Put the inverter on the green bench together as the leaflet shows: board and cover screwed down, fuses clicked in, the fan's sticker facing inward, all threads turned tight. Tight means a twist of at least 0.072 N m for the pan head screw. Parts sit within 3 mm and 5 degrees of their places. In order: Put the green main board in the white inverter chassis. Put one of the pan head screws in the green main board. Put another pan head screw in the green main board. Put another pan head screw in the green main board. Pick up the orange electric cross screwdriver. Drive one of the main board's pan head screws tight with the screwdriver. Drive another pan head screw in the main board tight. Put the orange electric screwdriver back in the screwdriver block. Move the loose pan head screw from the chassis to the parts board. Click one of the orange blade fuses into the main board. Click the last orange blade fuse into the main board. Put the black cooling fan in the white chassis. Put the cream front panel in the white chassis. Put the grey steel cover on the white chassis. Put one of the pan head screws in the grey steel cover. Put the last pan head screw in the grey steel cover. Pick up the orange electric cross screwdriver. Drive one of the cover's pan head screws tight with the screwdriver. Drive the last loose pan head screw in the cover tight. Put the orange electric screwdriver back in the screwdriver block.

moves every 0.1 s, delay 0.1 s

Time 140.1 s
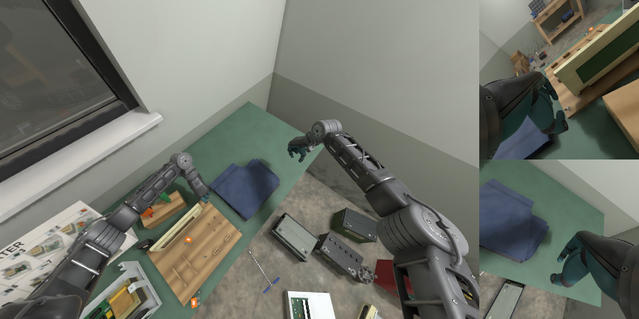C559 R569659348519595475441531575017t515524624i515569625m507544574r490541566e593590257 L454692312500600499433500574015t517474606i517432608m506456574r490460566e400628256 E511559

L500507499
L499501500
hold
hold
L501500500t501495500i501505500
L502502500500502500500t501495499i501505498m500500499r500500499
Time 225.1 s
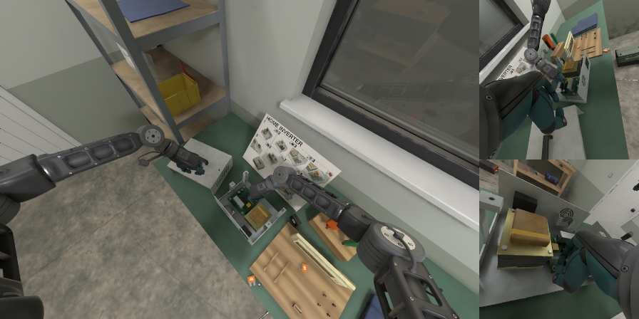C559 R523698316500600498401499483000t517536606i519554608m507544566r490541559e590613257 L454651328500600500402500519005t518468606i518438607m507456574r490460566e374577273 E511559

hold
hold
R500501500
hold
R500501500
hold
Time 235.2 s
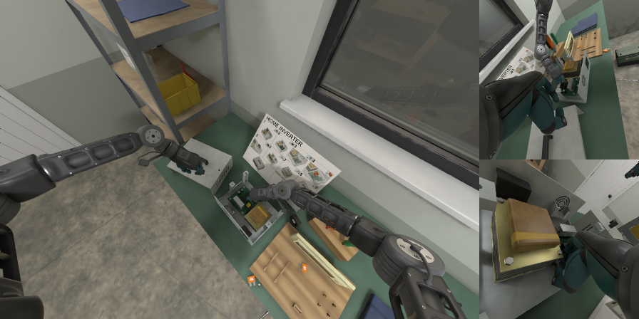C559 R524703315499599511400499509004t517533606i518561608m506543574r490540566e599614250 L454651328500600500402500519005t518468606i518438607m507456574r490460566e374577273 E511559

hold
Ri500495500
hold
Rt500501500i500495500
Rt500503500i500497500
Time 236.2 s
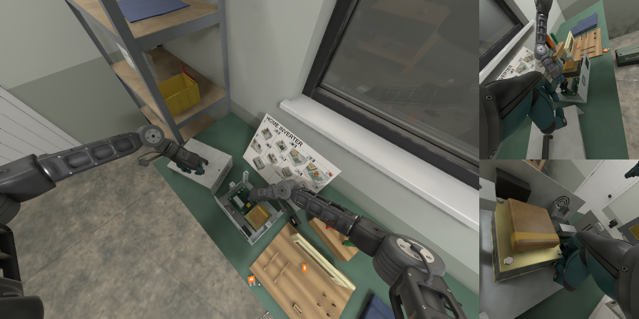C559 R524703316500599511400499509000t517539606i519553608m506543574r490540565e599614250 L454651328500600500402500519005t518468606i518438607m507456574r490460566e374577273 E511559

Rm500500497r500500497
Rm500500497r500500497
Rm500500497
R500500499m500500497r500500497
R500497499
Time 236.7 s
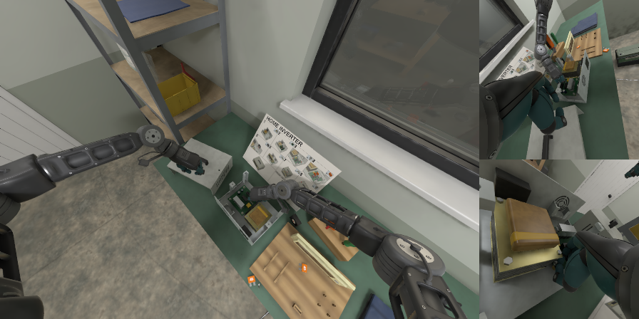C559 R524702316500599511400499509000t518538606i519552608m506543569r490540560e599614250 L454651328500600500402500519005t518468606i518438607m507456574r490460566e374577273 E511559

R500494500m500500497r500501498
R500490500
R500488500t500503499i500497499m500501498r500502499
R501487500t500503499
R500486501
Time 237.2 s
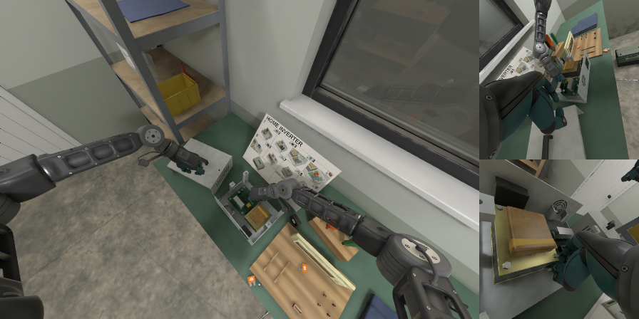C559 R524699315500599511400499509000t518539606i519551607m506544565r490542558e601613250 L454651328500600500402500519005t518468606i518438607m507456574r490460566e374577273 E511559

R500486501t501504498i501497498
R500488500
hold
Rt500502499i500498499m500500501r500500501
Rm500500502r500499502
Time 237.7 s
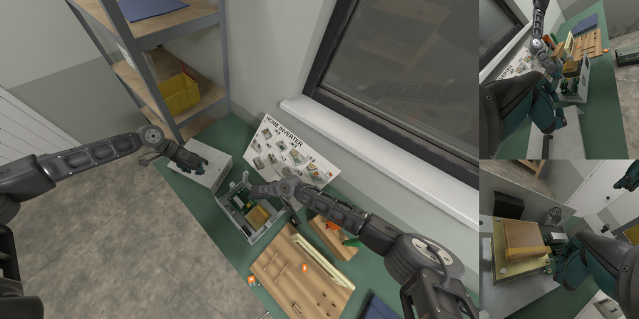C559 R524693315500599511400499509000t518540606i520551607m506544564r490543557e603610250 L454651328500600500402500519005t518468606i518438607m507456574r490460566e374577273 E511559

Rm500500503
Rr500499502
hold
Ri500499499m500500501
Rt500501499
R500498500
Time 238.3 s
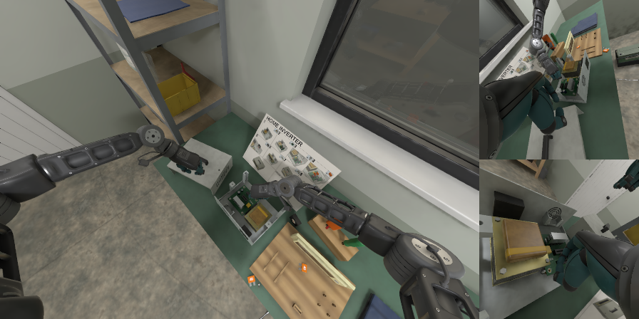C559 R524693315500599511400499509000t518540606i519551608m506544567r490541560e603610250 L454651328500600500402500519005t518468606i518438607m507456574r490460566e374577273 E511559

R500493500
R500485501
R500474501e509485502
R504469499500502500500e514481499
R512472495500507500500t500502500i500498499
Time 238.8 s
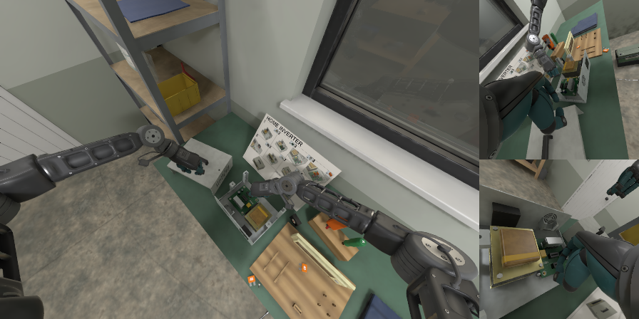C559 R524685316499599511400498509000t517539606i519551607m506544568r490541560e605607250 L454651328500600500402500519005t518468606i518438607m507456574r490460566e374577273 E511559

R519479491499513501500
R523484490499517501500
R525486490499518501500
R525487489499518501500
R525487489499518501500
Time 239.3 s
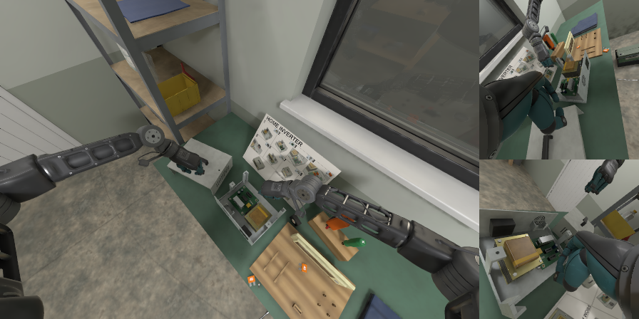C559 R535675311501600510406497535000t517540606i519551608m506544568r490541560e617599242 L454651328500600500402500519005t518468606i518438607m507456574r490460566e374577273 E511559

R526486490499518501500
R526486490499518501500
R525487489499518501500
R525487489498518501500
R525487490498519501500
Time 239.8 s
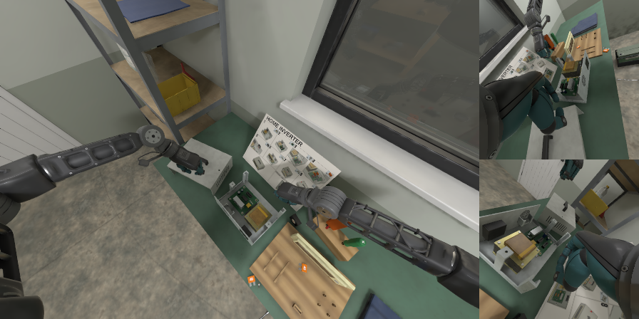C559 R548667305502600508423496564000t517540606i519551608m506544568r490541560e628594228 L454651328500600500402500519005t518468606i518438607m507456574r490460566e374577273 E511559

R526487490499519501500
R526487489499518501500
R525487490499518501500
R525487490499518501500
R525487490499518501500
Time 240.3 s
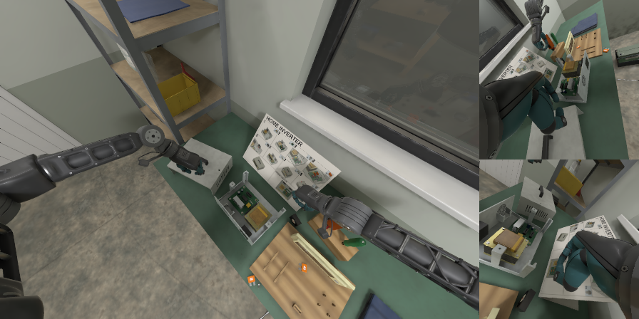C559 R562660299502600505450497586000t517540606i519551608m506544568r490541560e634590214 L454651328500600500402500519005t518468606i518438607m507456574r490460566e374577273 E511559

R526487489499518500500
R525487489499518500500
R525486490499518501500
R526486490499518501500
R526487489499518501500
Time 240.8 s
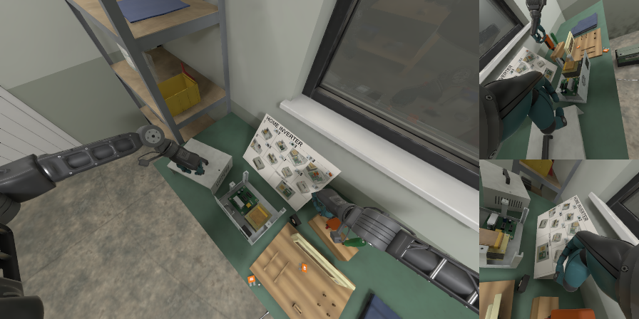C559 R576653293501600503481497598000t517540606i519551608m506544568r490541560e637584201 L454651328500600500402500519005t518468606i518438607m507456574r490460566e374577273 E511559

R525487489499518501500
R526487490499518500500
R524487491499517500500
R519490492499514501500
R513493494499509501500
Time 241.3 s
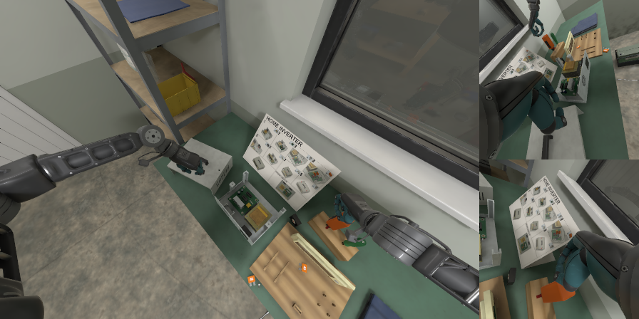C559 R589646288500600501513499599000t517540606i519551608m506544568r490541560e638577191 L454651328500600500402500519005t518468606i518438607m507456574r490460566e374577273 E511559

R507497497499504500500
hold
hold
hold
B497501495
B492505484
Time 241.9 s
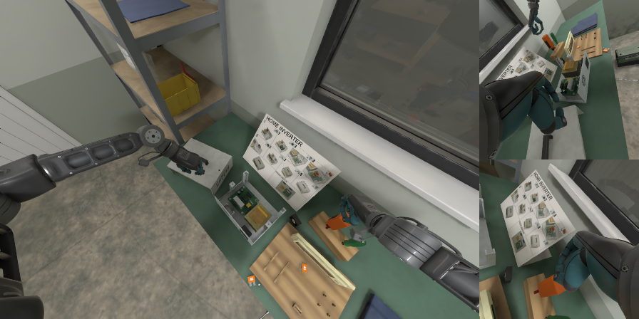C559 R592645287500600500519500598000t517540606i519551608m506544568r490541560e638576189 L454651328500600500402500519005t518468606i518438607m507456574r490460566e374577273 E511559

B486510470
B480514457
B474517446
B468518436
B463519429
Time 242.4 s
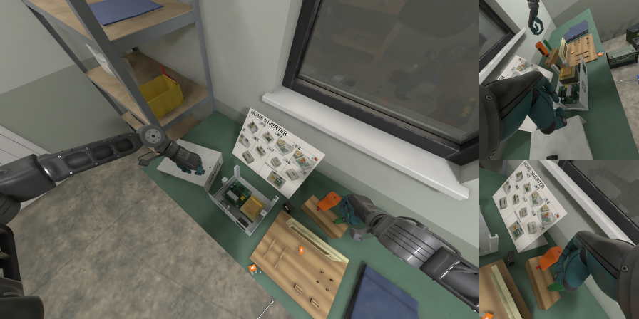C559 R589640275500600500522500598000t517540606i519551608m506544568r490541560e634570181 L453645321500600500402500522005t518468606i518438607m507456574r490460566e371572267 E511559

R500500499 B460519425
B458517424
B458514424
B460511427
B463508433
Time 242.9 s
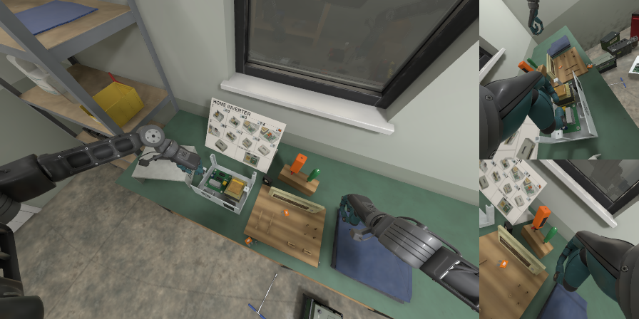C559 R591643279500600500521500598000t517540606i519551608m506544568r490541560e637574186 L455649324500600500402500522005t518468606i518438607m507456574r490460566e372575270 E511559

B467505442
B473502452
B480501464
B488501477
B495500491
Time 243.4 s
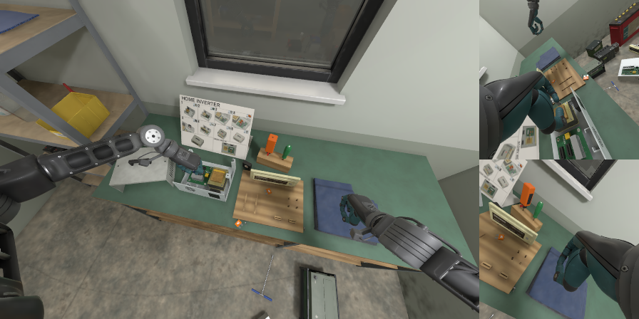C559 R591642281500600500520500598000t517540606i519551608m506544568r490541560e636573185 L454648323500600500402500520005t518468606i518438607m507456574r490460566e372574269 E511559

hold
hold
hold
hold
hold
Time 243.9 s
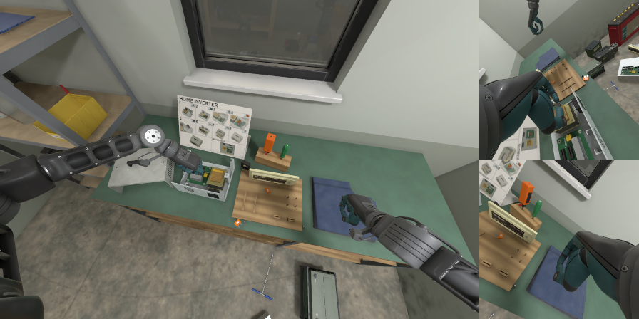C559 R590642282500600500519500598000t517540606i519551608m506544568r490541560e637573185 L453648324500600500402500519005t518468606i518438607m507456574r490460566e373574269 E511559

hold
hold
R500512500
R499526501
R498539502
R498547502
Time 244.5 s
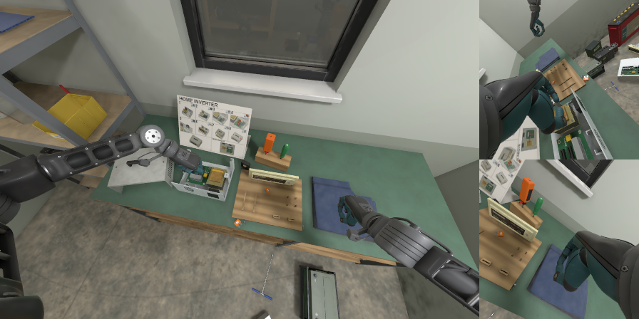C559 R590647283500600500519500598000t517540606i519551608m506544568r490541560e636574186 L453648324500600500402500519005t518468606i518438607m507456574r490460566e373574269 E511559

R499552502
R498551502
R498542502
R499532501
R500517500
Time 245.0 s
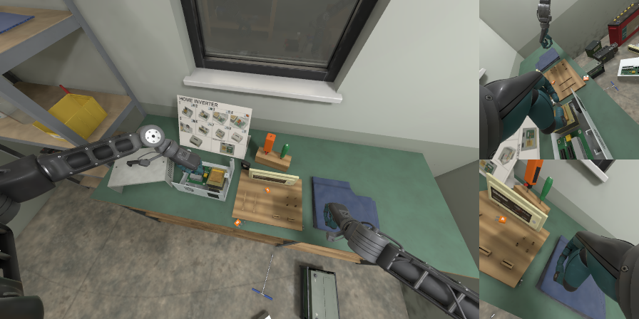C559 R589672284500600500519500598000t517540606i519551608m506544568r490541560e635585194 L453648324500600500402500519005t518468606i518438607m507456574r490460566e373574269 E511559

hold
R500500500
hold
hold
L509506495501498500500
L518513490502495500500
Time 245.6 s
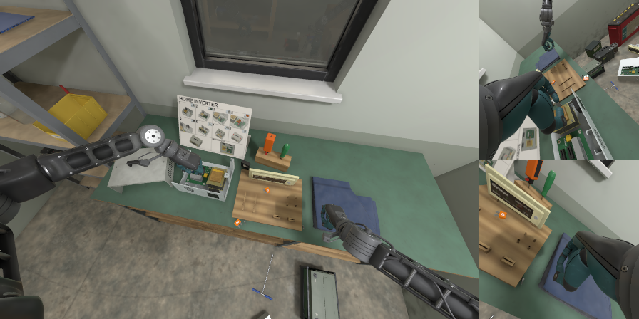C559 R589677284500600500519500598000t517540606i519551608m506544568r490541560e635587195 L453648324500600500402500519005t518468606i518438607m507456574r490460566e373574269 E511559

L528521485503493500500
L534525483504491500500
L538527481504490500500
L538527481504490500500e514503514
L537527481505490500500
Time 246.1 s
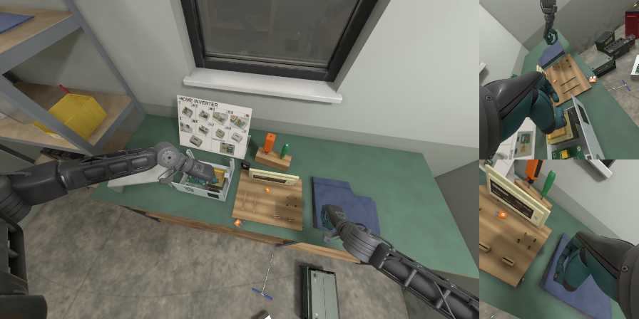C559 R589677284500600500519500598000t517540606i519551608m506544568r490541560e635587195 L468659317499600505400499506005t518468606i518438607m507456574r490460566e376578272 E511559

L537527481505490500500
L537528479504490500500
L538527480504490500500
L538526481505490500500
L538526481505489500500
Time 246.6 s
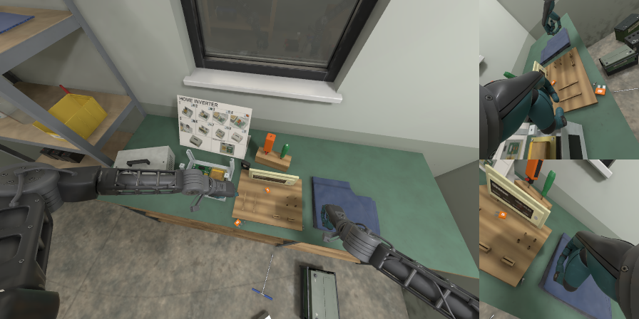C559 R589677284500600500519500598000t517540606i519551608m506544568r490541560e635587195 L488674307497599512401498488005t518468606i518438607m507456574r490460566e387585280 E511559

Rt500501499 L538527482505489500500
L537527483505490500500
L531522486504492500500
L522516489503493500500
L511509495
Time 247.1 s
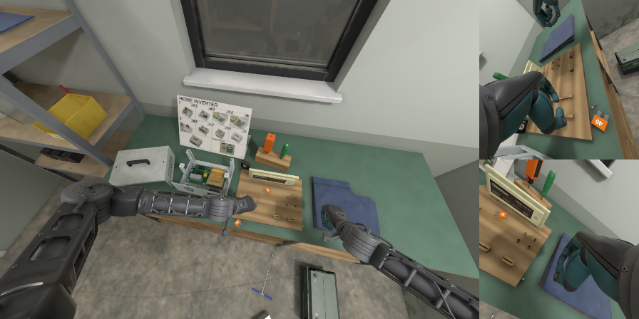C559 R589676284500600500519500598000t517539606i519551607m506544568r490541560e634587195 L507687297494598518404500471005t518468606i518438607m507456574r490460566e402607280 E511559

hold
hold
hold
hold
hold
L500500500 B500500497
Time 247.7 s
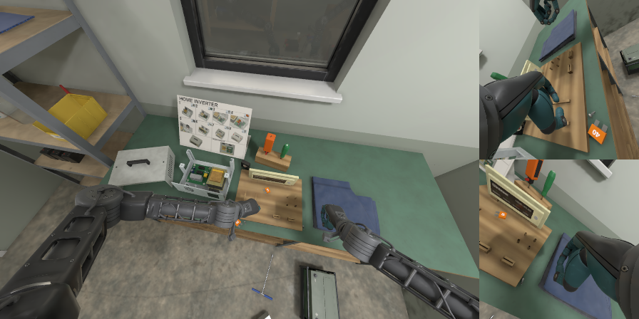C559 R589677284500600500519500598000t517539606i519551607m506544568r490541560e635587195 L510690296493598519405500468005t518468606i518438607m507456574r490460566e405611279 E511559

B500500487
B500500472
B501500457
Rt501502499 B501500445
B500500436
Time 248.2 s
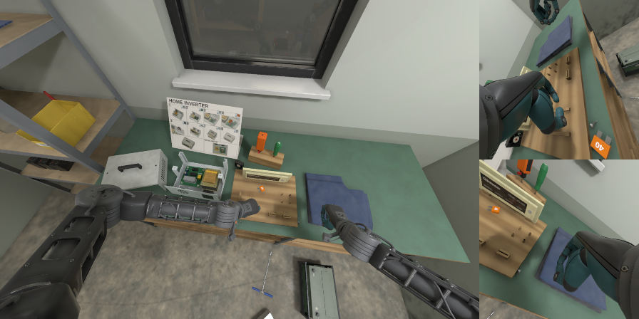C559 R595679284500600500520500598000t517539606i519551607m506544568r490541560e640589194 L516692296494598520405500469005t518468606i518438607m507456574r490460566e411613280 E511559

B500500429
B500500426
B501500427
B501500431
B500500437
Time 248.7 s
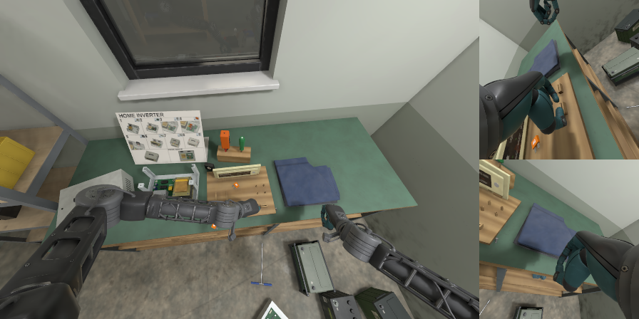C558 R590677284500600500520500598000t518539606i519551607m506544568r490541560e634588195 L511690297494598520405500469005t518468606i518438607m507456574r490460566e406611282 E511559

B500500447
B500500459
B500500474
B500500488
hold
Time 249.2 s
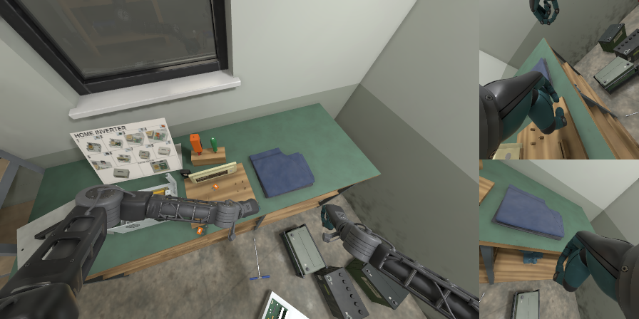C559 R588677278500600500519500598000t518539606i519551607m506544568r490541560e633588189 L509690290493598520405500468005t518468606i518438607m507456574r490460566e404612274 E511559

hold
hold
hold
L500512500
L499522500
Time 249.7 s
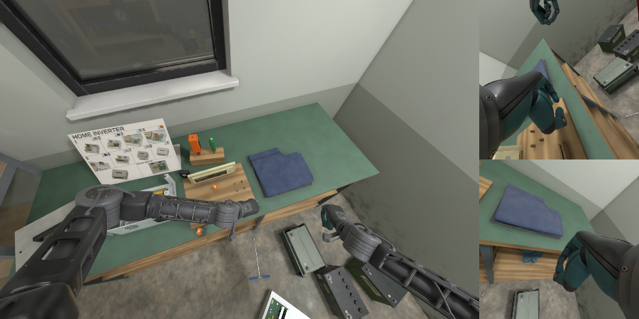C559 R586672288500600500518500598000t518539606i519551607m506544568r490541560e632583199 L507686299493598519406500467005t518468606i518438607m507456574r490460566e402607281 E511559

L499518499
hold
hold
hold
L500500500
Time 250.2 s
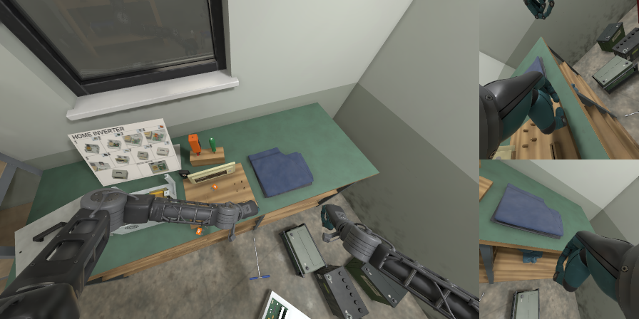C559 R586672288500600500518500598000t518539606i519551607m506544568r490541560e633583199 L507692299493598519406500467005t518468606i518438607m507456574r490460566e403610279 E511559

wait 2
L500502500
L500504500
L500505500
L500506500
L500506500
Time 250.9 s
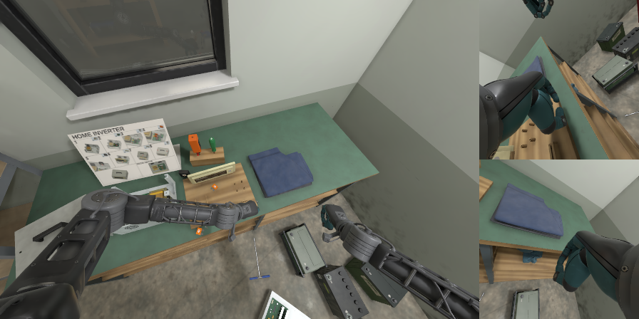C559 R586672288500600500518500598000t518539606i519551607m506544568r490541560e632583199 L507693299493598519406500467005t518468606i518438607m507456574r490460566e404610279 E511559

L501506500
L501506501
L500506501
L499505501
L500505500
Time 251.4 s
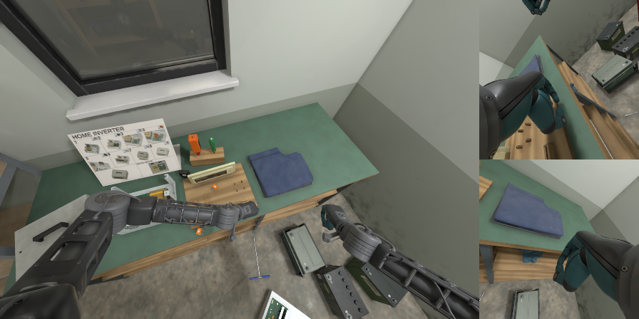C559 R586672288500600500518500598000t518539606i519551607m506544568r490541560e632583199 L507696299493598519406500467005t518468606i518438607m507456574r490460566e405612278 E511559

L500506500
L500506500
L500506500
L501506500
L501506500
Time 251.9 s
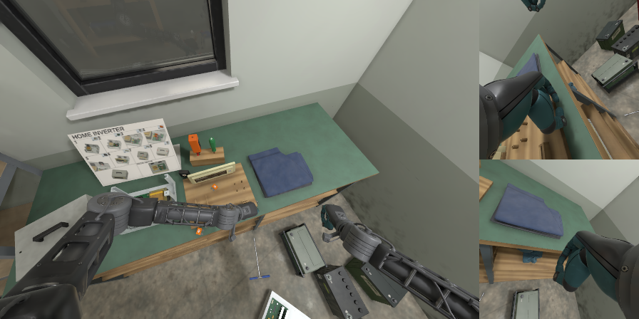C559 R586672288500600500518500598000t518539606i519551607m506544568r490541560e632583199 L507699299493598519406500467005t518468606i518438607m507456574r490460566e405613278 E511559

L500505500
L500505501
L500504501
L500504500
L500505499
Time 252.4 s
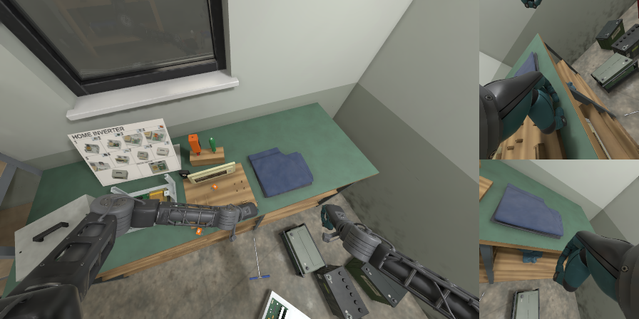C559 R586672288500600500518500598000t518539606i519551607m506544568r490541560e633583199 L507702299493598519406500467005t518468606i518438607m507456574r490460566e406615277 E511559

L500505500
L500500500
Lt500500501i500499502
hold
hold
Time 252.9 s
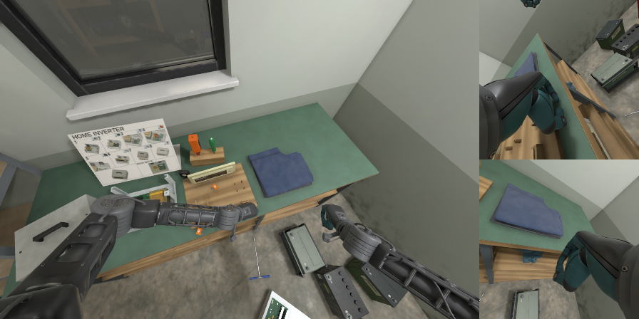C559 R586672288500600500518500598000t518539606i519551607m506544568r490541560e632583199 L507703299493598519406500467005t517468607i518439607m507456574r490460566e407615277 E511559

hold
Li499499501
hold
L499500501500499500500
L498499504i499498501
L498499505
L498499506
L498500505i500501500
L498500505i500501499
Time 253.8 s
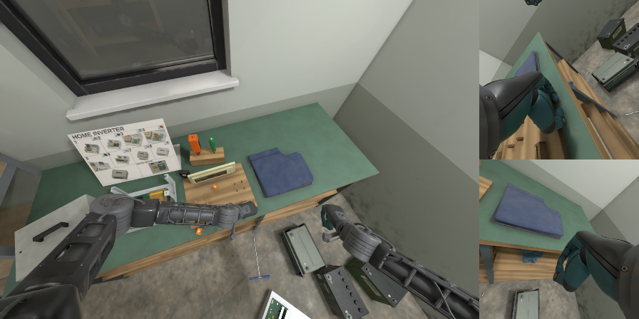C559 R586672288500600500518500598000t518539606i519551607m506544568r490541560e632583199 L507702301493598519406500466006t517468607i518437609m507456574r490460566e406614277 E511559

L498500505
L498500505
L498500506
L498500507
L498500507t499501499
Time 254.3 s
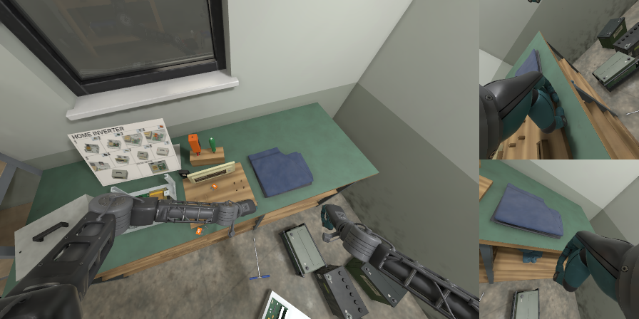C559 R586672288500600500518500598000t518539606i519551607m506544568r490541560e632583199 L506702303493598519406500466005t518467607i518438608m507456574r490460566e406614278 E511559

L498500506
L497500505
L497500505t498501500
L497501506
L498501506t498501501
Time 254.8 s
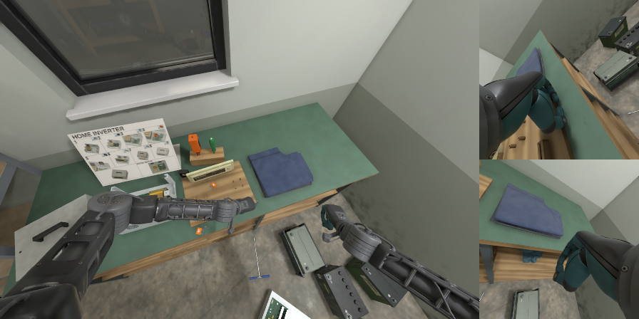C559 R586672288500600500518500598000t518539606i519551607m506544568r490541560e632583199 L505702306493598519406500466005t518467606i518438608m507456574r490460566e406613278 E511559

L498500505
L498500505
hold
hold
hold
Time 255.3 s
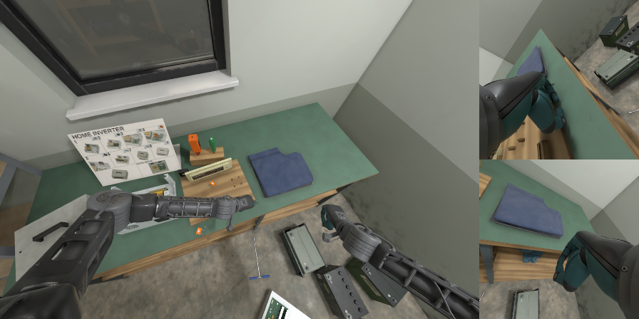C559 R586672288500600500518500598000t518539606i519551607m506544568r490541560e632583199 L504702309493598519406500466006t517468606i518438608m507456574r490460566e406612279 E511559

hold
L501492497t498506501i499495500
L504484494t498508502i499494500
L515484497t500506501
L526491502499499499500t501501499
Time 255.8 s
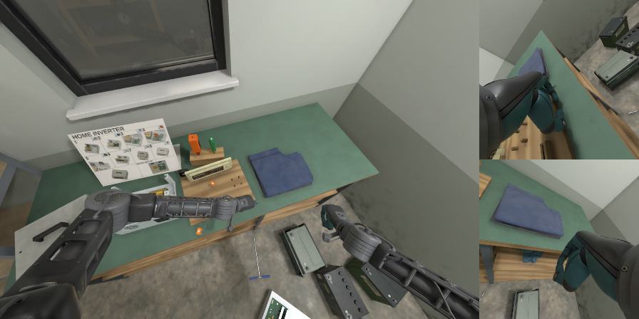C559 R586672288500600500518500598000t518539606i519551607m506544568r490541560e633583199 L504699308493598520406500466012t516473607i517434608m507456574r490460566e405611279 E511559

L535497506498498499500e531502509
L535501507497498499500t501499499
L522501505
L507501501
hold
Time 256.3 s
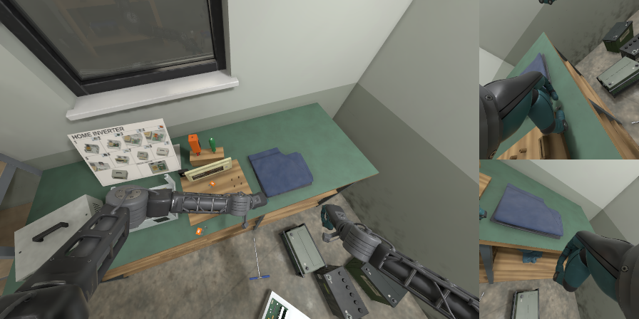C559 R587672288500600500518500598000t518539606i519551607m506544568r490541560e632583199 L519697310494599516407500464014t517474606i517432608m507456574r490460566e418612283 E511559

L500500500
hold
hold
hold
Lt501495500i501505500
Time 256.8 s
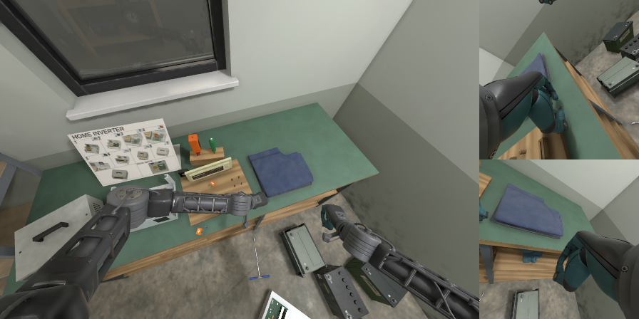C559 R586672288500600500518500598000t518539606i519551607m506544568r490541560e632583199 L519697310494598516407500464014t517474606i517432608m507456574r490460566e418612283 E511559

L501502501500499500500
L501503503t500496500
L502504504500499500500t500500499i500502499
L502504504500498500500t500496497i501506497m500500498r500499498
L502504504t500501499i500502499m499500500r500499500
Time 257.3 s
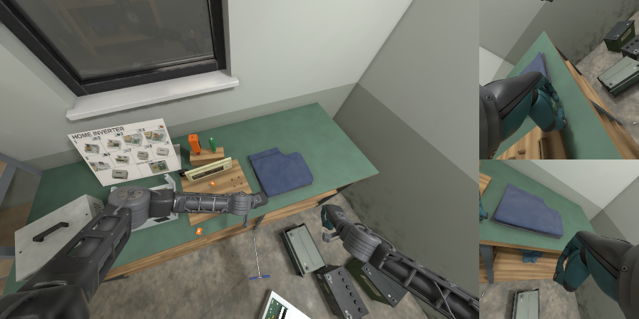C559 R586672288500600500518500598000t518539606i519551607m506544568r490541560e632583199 L520698311494598516407500463007t518469606i518437608m507456574r490460566e419612283 E511559

L502504504500499500500t500496499i501505499m500500498r500500499
L502503505500499500500t500501502i499497502m500500501r500500501
L502503504500498500500
L502504503r500500501
L501505502
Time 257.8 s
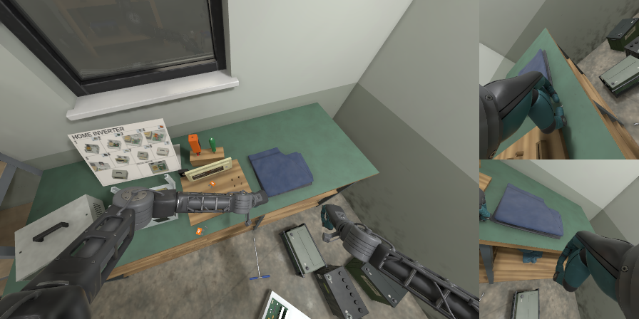C559 R586672288500600500518500598000t518539606i519551607m506544568r490541560e632583199 L521700313493599516408500460005t518468606i518439607m507456573r490460565e421614282 E511559

L501504501
L500504501
L500504500
L500505500
L500505500
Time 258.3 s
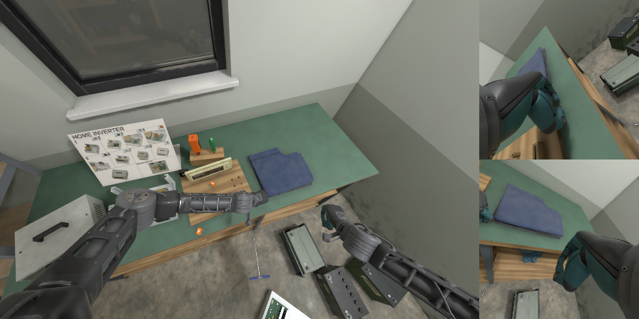C559 R586672288500600500518500598000t518539606i519551607m506544568r490541560e632583199 L521703314493599516409500460006t518468606i518438608m506456574r490460566e422615281 E511559

L500500500
L499499500
Li500498501
L500500500
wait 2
Lt500495500i500504500
Li500505500
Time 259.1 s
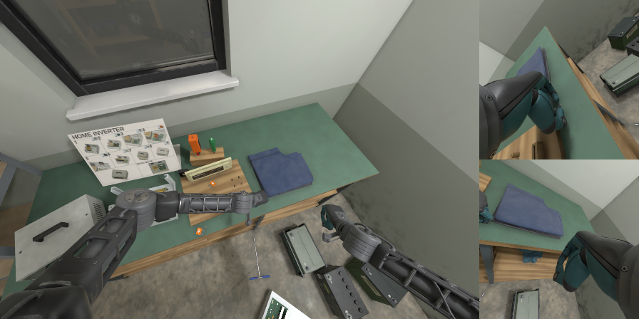C559 R586672288500600500518500598000t518539606i519551607m506544568r490541560e633583199 L521703314493599516409500460006t518468606i518437608m506456574r490460566e422615281 E511559

hold
Li501505500
Li501505500
Lt500499500i501505500
Lt500504500i500504500
